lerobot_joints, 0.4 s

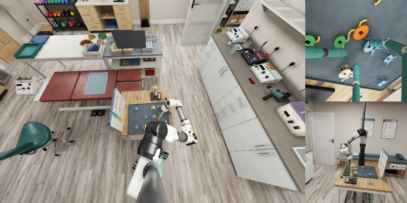R joints -47 10 65 104 -113 84 89, 86 -528 863, 34 15 -93, 77 52 37, 54, tips 0 -25 168, 33 19 200, -33 19 200. Torso joints 524. Base. Head -69 61. Camera -9 -71 2031, 17 -44 -88, -94 -35 0
{"j1.pos": -46.8, "j2.pos": 9.7, "j3.pos": 64.9, "j4.pos": 103.8, "j5.pos": -113.2, "j6.pos": 83.9, "j7.pos": 89.1, "grip.pos": 31, "thumb_x.pos": 0.0, "thumb_y.pos": -24.6, "thumb_z.pos": 167.8, "index_x.pos": 33.0, "index_y.pos": 19.0, "index_z.pos": 199.7, "middle_x.pos": -32.7, "middle_y.pos": 18.8, "middle_z.pos": 199.6, "t1.pos": 524.2, "forward.pos": 0.0, "left.pos": 0.0, "turn_left.pos": 0.0, "pan.pos": -69.2, "tilt.pos": 61.4}

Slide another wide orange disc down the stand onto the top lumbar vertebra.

{"j1.pos": -46.6, "j2.pos": 3.6, "j3.pos": 67.3, "j4.pos": 104.8, "j5.pos": -110.7, "j6.pos": 82.2, "j7.pos": 93.2, "grip.pos": 31, "thumb_x.pos": 0.0, "thumb_y.pos": -25.1, "thumb_z.pos": 167.6, "index_x.pos": 33.3, "index_y.pos": 19.1, "index_z.pos": 199.9, "middle_x.pos": -32.9, "middle_y.pos": 18.5, "middle_z.pos": 199.3, "t1.pos": 524.2, "forward.pos": 0.0, "left.pos": -0.1, "turn_left.pos": 0.0, "pan.pos": -69.3, "tilt.pos": 61.4}
